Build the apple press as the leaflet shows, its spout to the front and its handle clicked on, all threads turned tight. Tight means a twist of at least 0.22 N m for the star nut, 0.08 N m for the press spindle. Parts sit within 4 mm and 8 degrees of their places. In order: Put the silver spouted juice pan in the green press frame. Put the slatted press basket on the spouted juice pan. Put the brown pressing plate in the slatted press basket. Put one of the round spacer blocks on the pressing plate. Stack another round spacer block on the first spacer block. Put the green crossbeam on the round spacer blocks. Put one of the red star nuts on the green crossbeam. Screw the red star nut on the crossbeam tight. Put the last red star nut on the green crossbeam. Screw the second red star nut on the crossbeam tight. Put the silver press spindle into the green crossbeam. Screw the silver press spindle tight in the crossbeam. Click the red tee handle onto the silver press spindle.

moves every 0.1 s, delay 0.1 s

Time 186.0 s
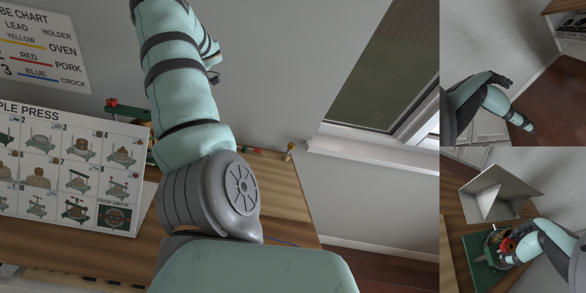C538 R476580392500600500409500458028t513518604i518559605m503559605e477508342 L412568134500600500600500491081t513510603i518411604m503411605e492548091 E415538

R502499502
hold
R503498501t500517496m501495499
R502499500
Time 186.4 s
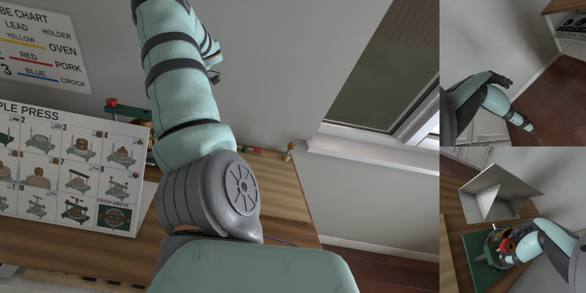C538 R476580392500600500409500458028t514518605i518559605m503559605e478509342 L412568134500600500600500491081t513510603i518411604m503411605e492548091 E415538

R501500499
R501500499
R500501499
hold
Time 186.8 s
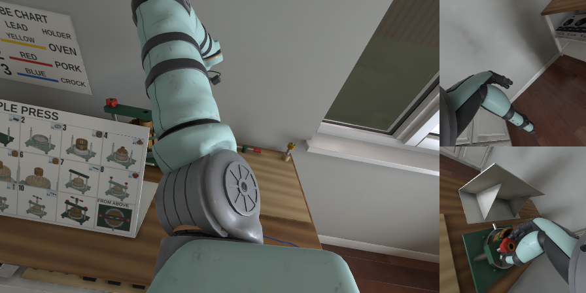C538 R476580392500600500409500458028t512518604i518559605m504560605e477509342 L412568134500600500600500491081t513510603i518411604m503411605e492548091 E415538

hold
R501499499
R502498499
hold
